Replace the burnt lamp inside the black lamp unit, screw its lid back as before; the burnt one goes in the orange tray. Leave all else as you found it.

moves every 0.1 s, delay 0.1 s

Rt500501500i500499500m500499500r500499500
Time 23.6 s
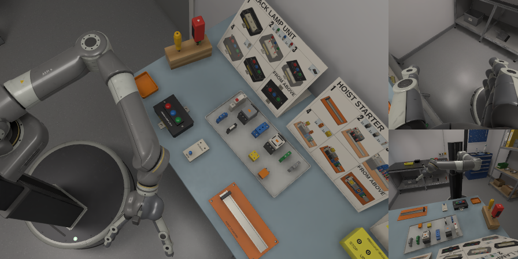C571 R462766251485561422403505523152t500408676i530590678m500590678r470590678e425728391

R501498508501495500500t500509500i500491500m500491500r500491500
R502495521503486499500t500512500i500488500m500488500r500488500
R502492531504479498500t500511499i500489499m500489499r500489499
R502491535505475498500t500508499i500490499m500490499r500490499e463448528
R502493533506474499500t500507500i500489500m500489500r500489500e464450521
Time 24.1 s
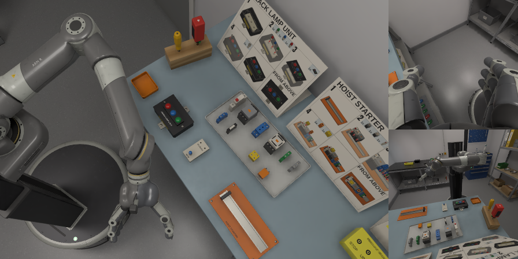C571 R464764261504565424400506499134t500420676i530577678m500577678r470577678e417718400

R501494530506475500500t500507500i500488500m500488500r500488500e469460514
R502494528505476500500t500507500i500488500m500488500r500488500e471454505
R502494527505476500500t500507500i500488500m500488500r500488500e470440495
R501494527506476501500t500508499i500488500m500488500r500488500e470435486
R502494529506475502500t500508499i500488500m500488500r500488500
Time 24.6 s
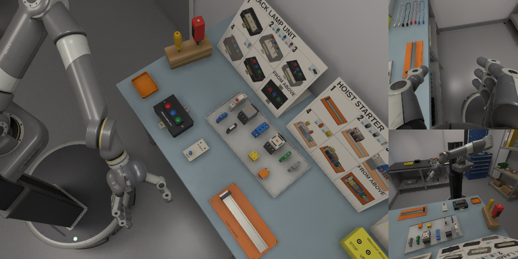C571 R466760278537572441412508454107t500429676i530560678m500560678r470560678e399690405

R503494531506473502500t500509499i500488500m500488500r500488500
R502494531505472503500t500510500i500488500m500488500r500488500
R502495531505472504500t500511500i500495500m500495500r500495500
R503495531505472504500t500512500i500495500m500495500r500495500
R503495531505472504500t500511500i500497500m500497500r500497500
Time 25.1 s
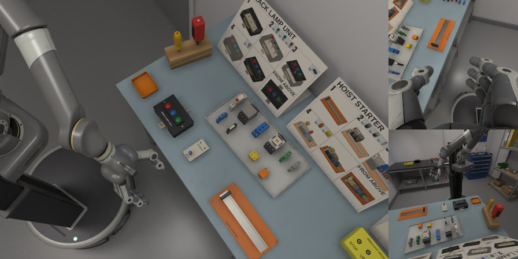C571 R467758296555579473445511417079t500442676i530545678m500545678r470545678e384660392

R503495532505472505500t500512500
R503495532504472506500t500503500i500497500m500497500r500497500
R503495532503472506500t500512499i500492499m500492499r500492499
R503495532503472506500t500501500i500499500m500499500r500499500
R503495532502472507500t500512498i500495499m500495499r500495499e497484463
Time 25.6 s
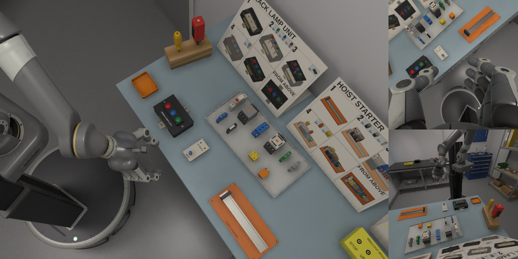C571 R469755315553585508494514401060t500455676i530539678m500539678r470539678e376644372

R503496532501472507500t500500501i500503500m500503500r500503500e501489469
R503496532501472507500e508496481
R503496533500472507500t500497501e514502491
R504496534499472506500e516505497
R504497534499472506500
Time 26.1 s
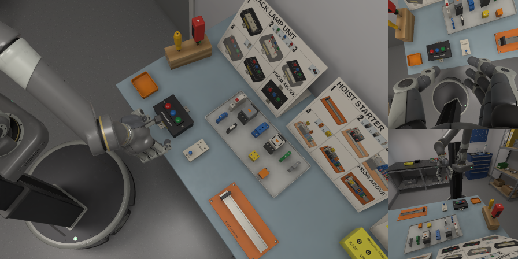C571 R470753334531590532543517411060t500457676i530540678m500541678r470541678e378640360

R503498534498472507500
R503498534498472506500
R504498535497473506500
R504498535496473505500
R503498536496472505500
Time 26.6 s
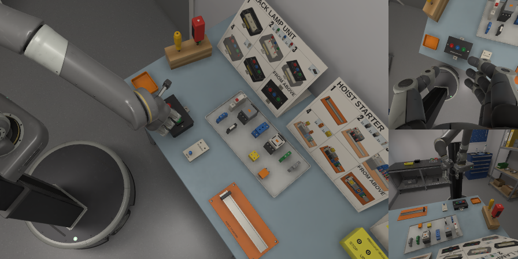C571 R472751354502593535581520444061t500457676i530541678m500541678r470541678e387644362

R503498536496473504500
R503499536496473503500
R503499536495473503500e513515517
R503499536495473503500
R503500537494473502500
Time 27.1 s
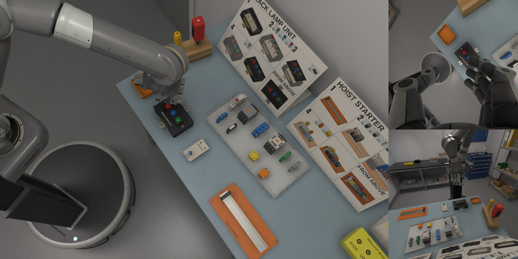C571 R473750373479596521597523491061t500457676i530541678m500541678r470541678e394651369

R503500537494473501500
R503500537495473501500
R503501537494472500500
R503501537494472499500
R502501537495473499500
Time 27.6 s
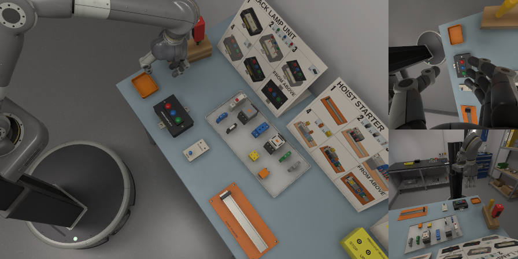C571 R475751393473596496588526539061t500457676i530541678m500541678r470541678e398659378

R502502536495473498500
R503504536495473497500e496516523
R503504536495473496500
R503504536495473496500
R504504534496474496500
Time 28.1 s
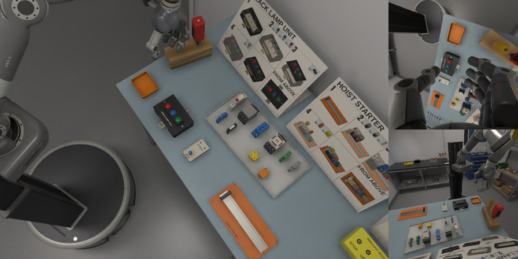C571 R476752413485596475558529576061t500457676i530541678m500541678r470541678e398668390

R504505528497479496500
R503504520498484497500
R501503510499491498500
hold
hold
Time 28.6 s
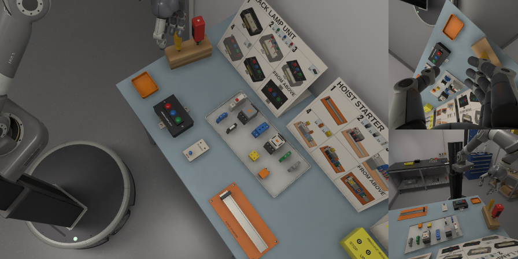C571 R478754424499595468534531589061t500457676i530541678m500541678r470541678e396673396

R500499500
hold
hold
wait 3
R500505512499494499500
R501509525498487498500
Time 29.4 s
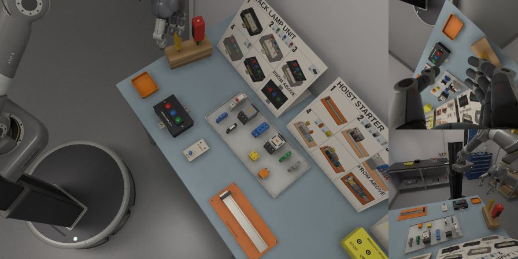C571 R478754424499595468534530589061t500457676i530541678m500541678r470541678e395673396

R503512534498481496500
R506513534498476495500
R512513531498474494500
R517515530499474494500
R520521526500477495500
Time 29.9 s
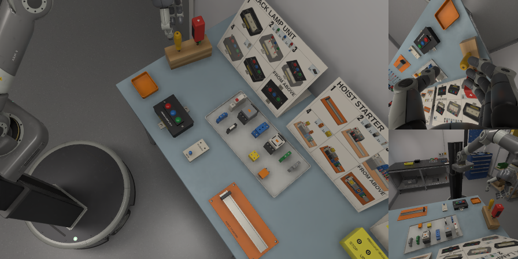C571 R482760441518593468502533595061t500457676i530541678m500541678r470541678e394679403

R521527520500480495500
R519532513501485496500
R514535510501490497500
R511534506501494498500
R509533504501496499500
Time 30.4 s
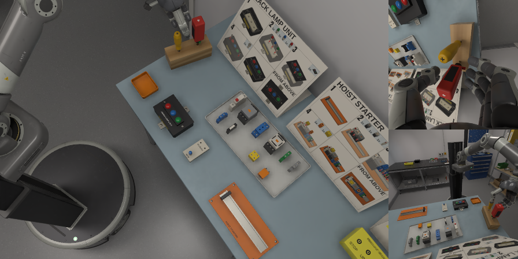C571 R492775451533591475474534590061t500457676i530541678m500541678r470541678e396688406

R508530501501497499500
R507527498501498499500
R506518494
R505509490
R504503490
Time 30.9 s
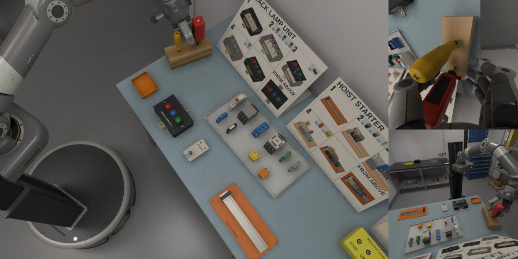C571 R496791451536591477470534589061t500457676i530541678m500541678r470541678e400695407

R503501491
R503500492
R504500492r500500501
R503500493
Rr500497501
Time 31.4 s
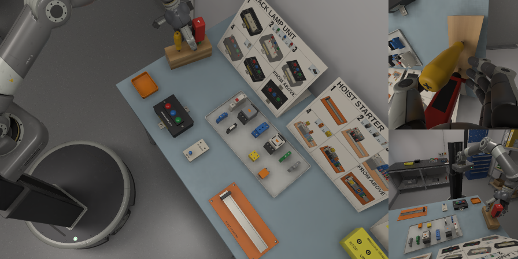C571 R498791447536591478470533589061t500457676i530541678m500541678r470544678e401692406

Rr500498500
hold
hold
R498500506
R496498511501499500500
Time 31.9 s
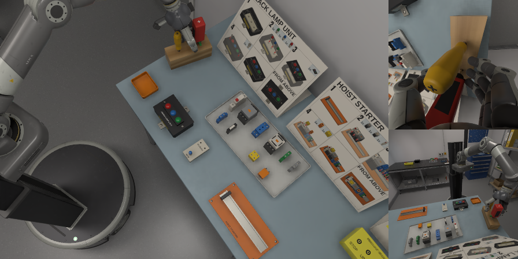C571 R498791446536591478470534589061t500457676i530541678m500541678r470542679e401692405

R497492507508498499500
R502484500516497498500
R509477497520496499500
R514475499520495499500
R516479501516496499500e509476473
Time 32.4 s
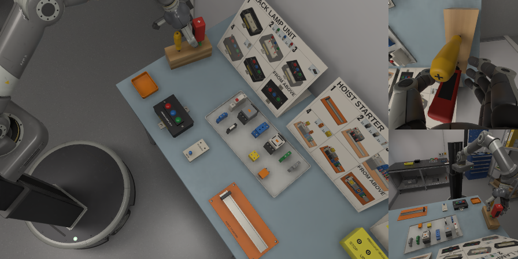C571 R499785449538592497466516593061t500457676i530541678m500541678r470541678e401680398

R513484502512498499500e508487481
R507492502
R502497500502499500500
hold
hold
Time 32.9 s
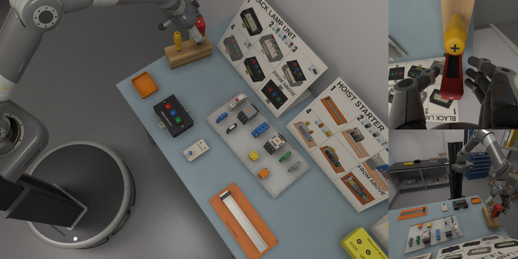C571 R504778450539591515463500593061t500457676i530541678m500541678r470541678e404673389

hold
R500501500500501500500t500509500i500492501m500492501r500491500
Rt500512500i500489501m500489501r500488500
R500501500500501499500t500512500i500488500m500488500r500487500
Rt500509500r500493500
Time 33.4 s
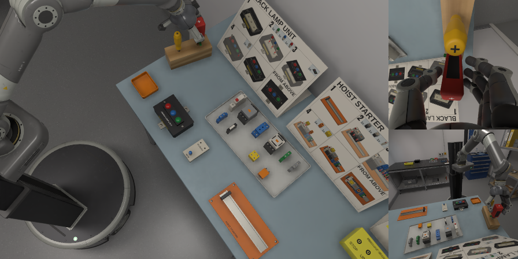C571 R505779450539591515464500593046t500464676i530533678m500533678r470533678e404673389

Rt500508498r500496499
Rt500517494i500492497m500491497r500492497
Rt500527489i500487496m500485495r500487495
Rt500527489i500487496m500482495r500486496
Rt500527489i500489497m500480494r500485495
